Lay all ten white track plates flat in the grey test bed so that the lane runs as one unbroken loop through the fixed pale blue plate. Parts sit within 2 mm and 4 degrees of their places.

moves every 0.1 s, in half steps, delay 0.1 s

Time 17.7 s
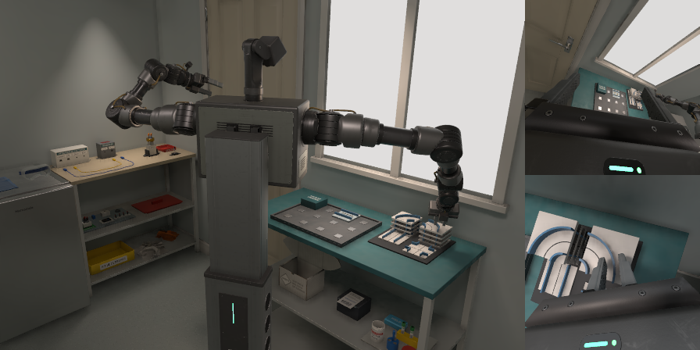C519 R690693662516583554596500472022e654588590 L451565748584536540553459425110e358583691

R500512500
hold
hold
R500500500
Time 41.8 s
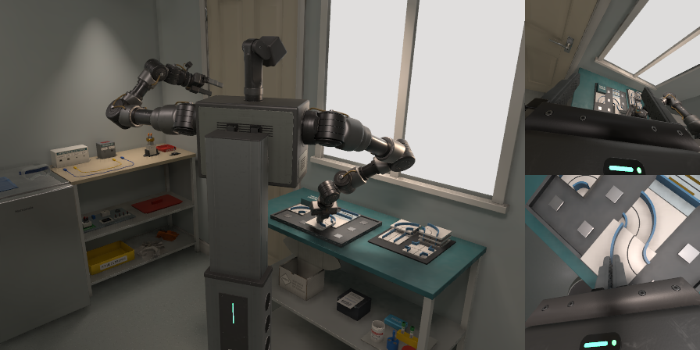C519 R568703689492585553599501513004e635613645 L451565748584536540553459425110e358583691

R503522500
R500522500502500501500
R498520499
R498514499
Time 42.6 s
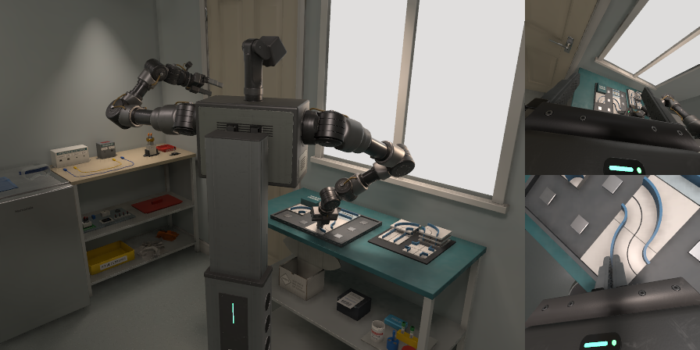C519 R568710689490584553599503513004e634618643 L451565748584536540553459425110e358583691

hold
R500502500497500500511
hold
hold
R501504498500500500500
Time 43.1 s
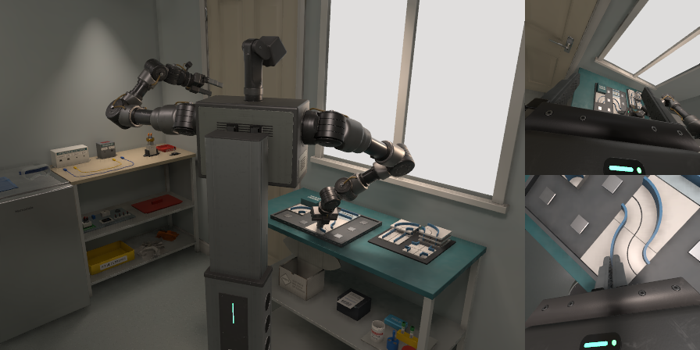C519 R568710689490584553599503513009e634617643 L451565748584536540553459425110e358583691

hold
hold
R501492498
R505474497
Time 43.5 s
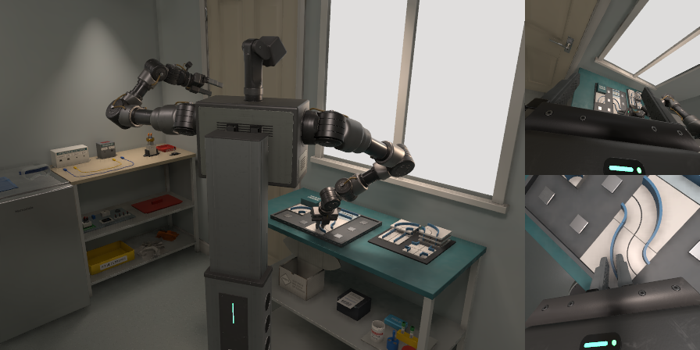C519 R568710689490584553599503513015e634618643 L451565748584536540553459425110e358583691

R525460495500504500500e522464492
R554458488500510500500e538458466
R579462479501514498507e549462434
R600468473501516498500
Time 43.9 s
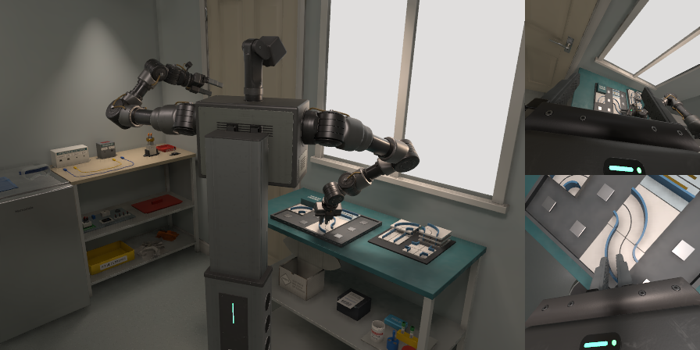C519 R574703687492584553599503510015e639612640 L451565748584536540553459425110e358583691

R608472472503518500500
R614474472503518500500
R611476472501518498500
R611478472501520498500
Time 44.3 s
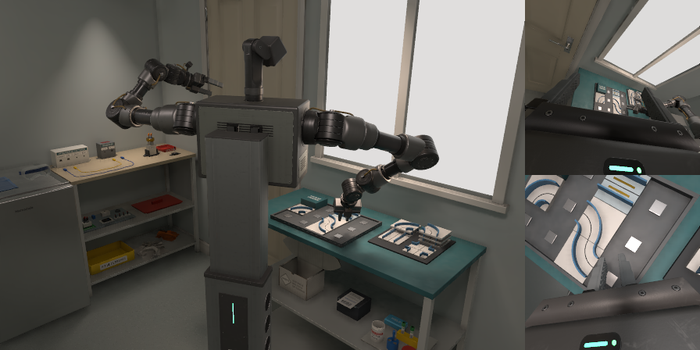C519 R596697681499584555600502498022e649603620 L451565748584536540552459425110e358583691

R609480471501520498500e521456421
R612482470501520498500e515458425
R615486470501518498500e508466427
R614488472501518498500e505470431
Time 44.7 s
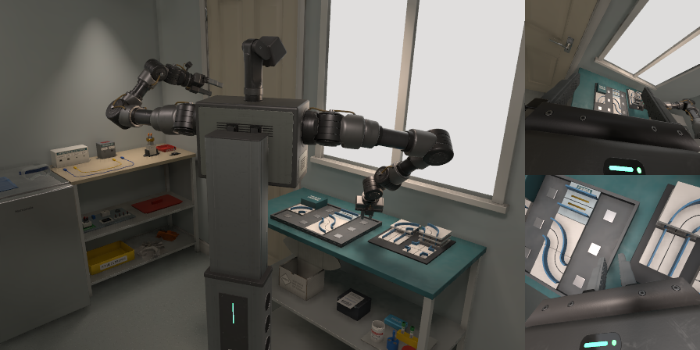C519 R620692675508583555599502483022e654594603 L451565748584536540553459425110e358583691

R615490470501520498500e501474439
R612492470501520498500e499478448
R613494469501520498500e497484456
R615496470501520498500e496488463
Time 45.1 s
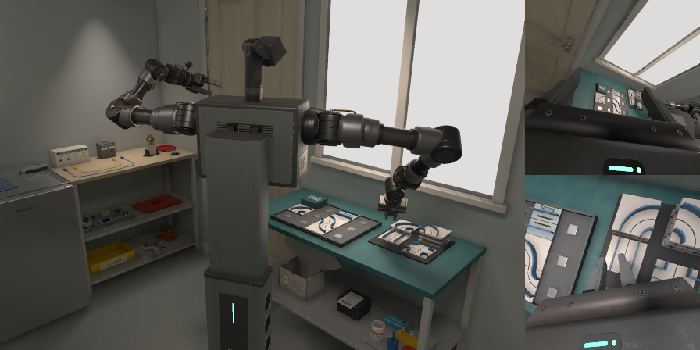C519 R644690669516582554595501470022e654588590 L451565748584536540553459425110e358583691

R616498469501520498500e497490472
R613502469501518498500e498492483
R611504469503518497500
R598504475503516497500
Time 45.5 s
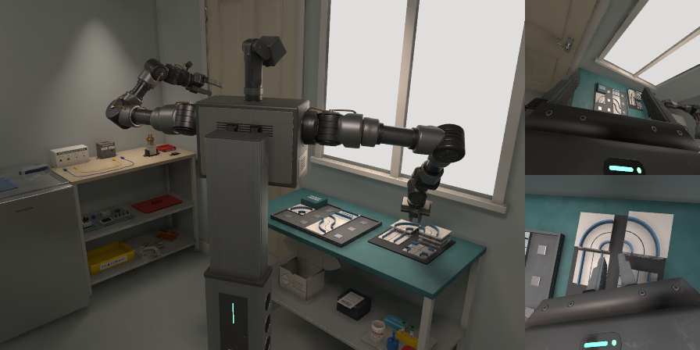C519 R668690662524582552590501457022e653586583 L451565748584536540553459425110e358583691

R583508478500514497500
R565512484500512497500
R540516489500508500500
R518516494
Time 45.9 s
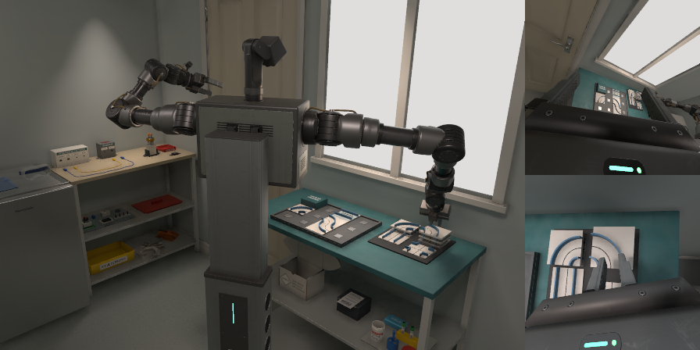C519 R686692658531581550585500448022e653587584 L451565748584536540553459425110e358583691

R504512498
hold
hold
hold
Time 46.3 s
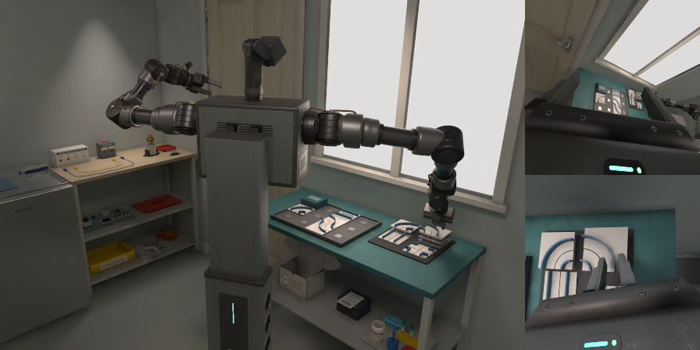C519 R688694657531581550584500446022e654588586 L451565748584536540553459425110e358583691

hold
hold
R500512500
R500524500
R498528499
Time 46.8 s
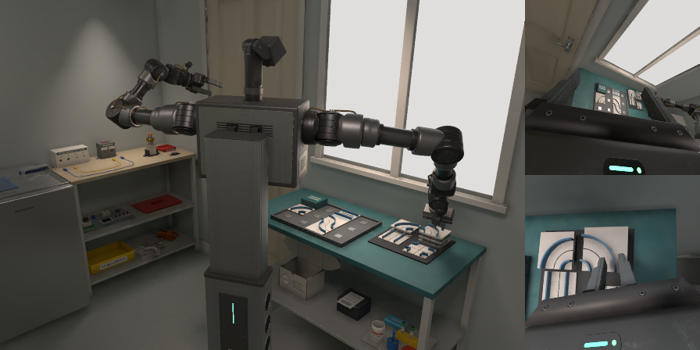C519 R688696657531581550584500446022e654588586 L451565748584536540553459425110e358583691

R500526497
R498520499
R500512500
R500504500
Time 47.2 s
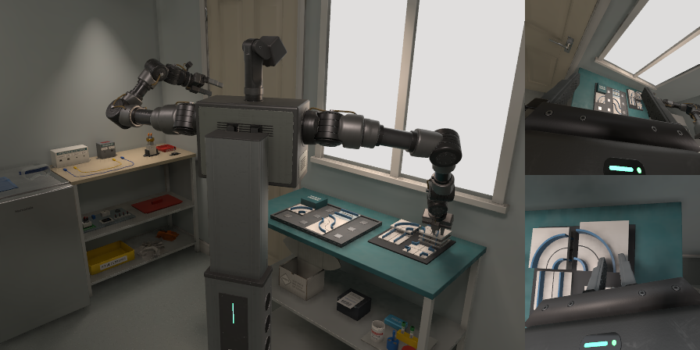C519 R688701657531581550584500446022e654591590 L451565748584536540553459425110e358583691

hold
R500500500501500498478
hold
hold
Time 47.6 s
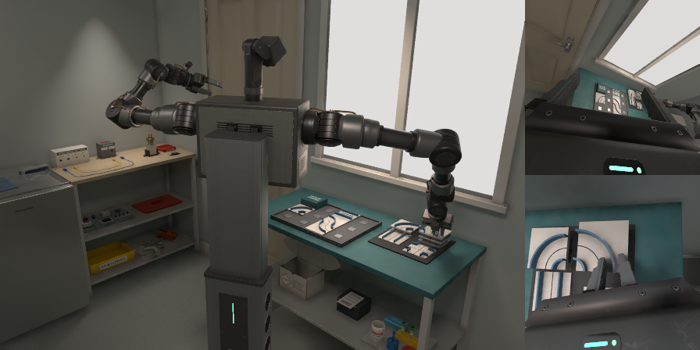C519 R688701657532581550584500446022e654592590 L451565748584536540553459425110e358583691

hold
hold
hold
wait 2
R499482502
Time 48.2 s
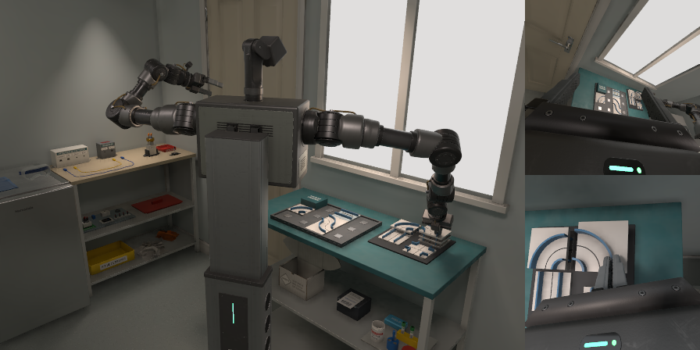C519 R688701657532581550584500446004e654592590 L451565748584536540553459425110e358583691

R493464505500498500500
R477456522500488500500
R454460543500478500500
R437468565500470500500
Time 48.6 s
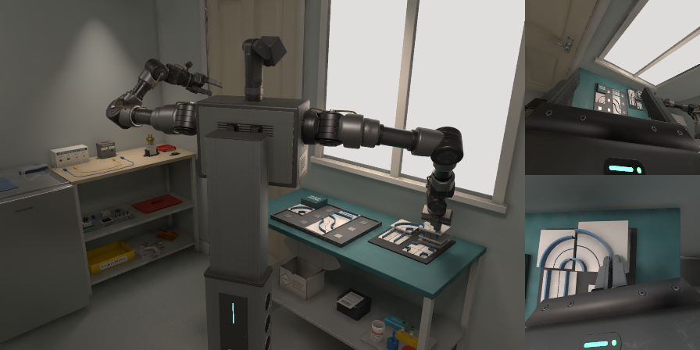C519 R686695659530581551586500449004e654589587 L451565748584536540553459425110e358583691

R426478574500464500500
R421486577500460500500
R422488576500460500500
R422490576500462500500
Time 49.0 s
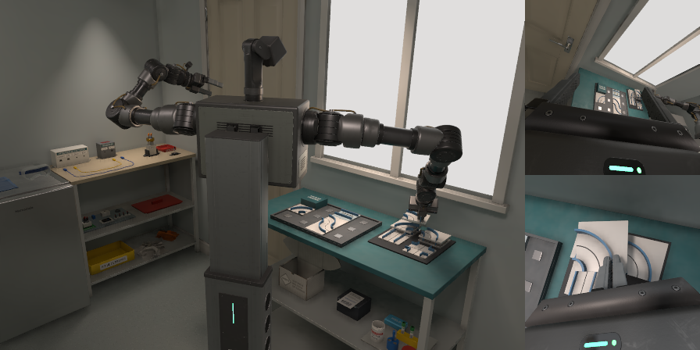C519 R671690673517581556596500472004e654588591 L451565748584536540553459425110e358583691

R419492576502462501500
R421494575502462501500
R422494573500462500500
R421496575500462500500e494504570
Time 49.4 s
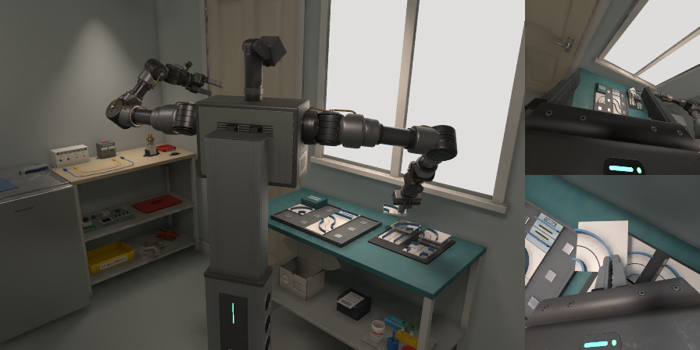C519 R655689689500581559600500500004e654590601 L451565748584536540553459425110e358583691

R422500573500462500500e490504575
R423502572500462500500e486506577
R422502570500462500500e481508583
R420504572500460500500e476508586
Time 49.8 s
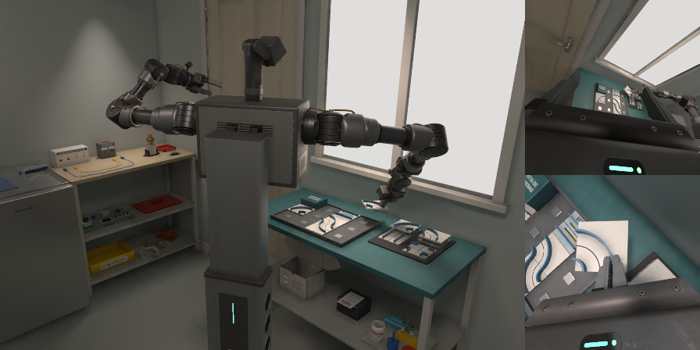C519 R638689705484581556596500528004e652592617 L451565748584536540553459425110e358583691

R422506570500462500500e470510587
R422510570500462500500e463514589
R423510572502462501500e455514595
R422514570500462500500
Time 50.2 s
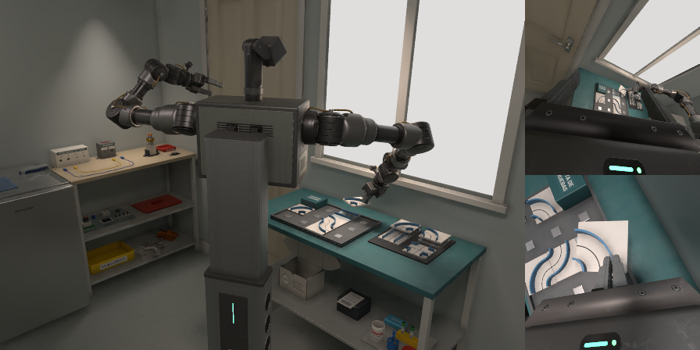C519 R621690720468581549584500554004e646594636 L451565748584536540553459425110e358583691

R424512570500462500500
R428514565500464500500
R437514555500470500500
R449514543500476500500
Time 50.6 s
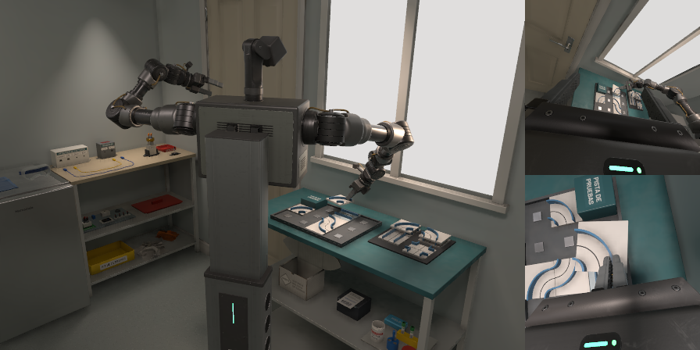C519 R605693735455581538566500576004e633597656 L451565748584536540553459425110e358583691

R462512534500482500500
R479512519502490501500
R491510508503496500500
R499506502
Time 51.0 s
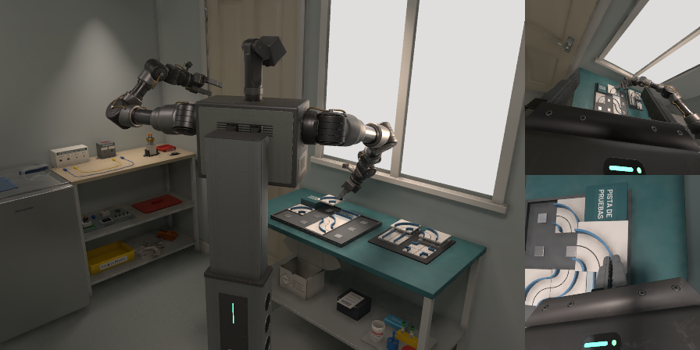C519 R597696742450581532554500584004e622601666 L451565748584536540553459425110e358583691

R500502500500500500500
R501500498
hold
hold
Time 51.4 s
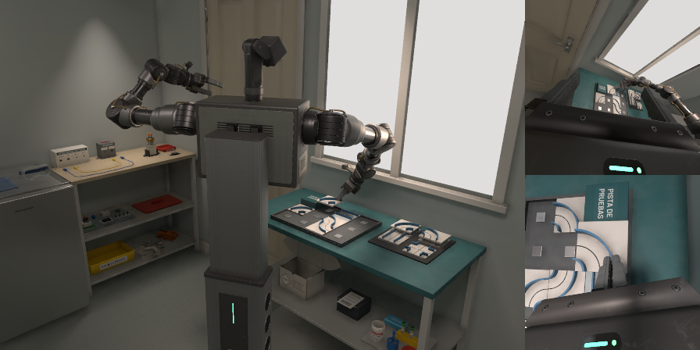C519 R597697743450581532554500584004e622602667 L451565748584536540553459425110e358583691

hold
hold
R500504500503500500500
R500512500504500498500
R501520498
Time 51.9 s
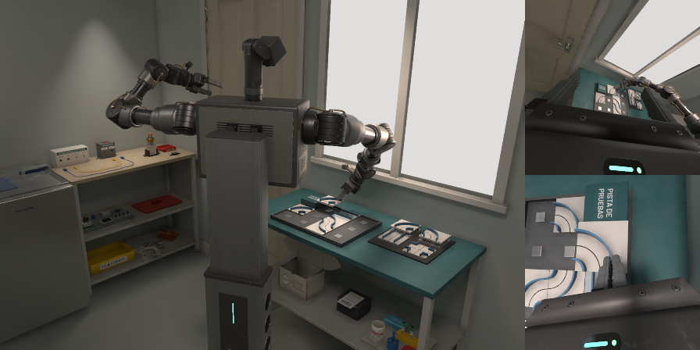C519 R597697743451581532554499584004e622602667 L451565748584536540553459425110e358583691

R500526500
R500536500
R498542499
R500536500
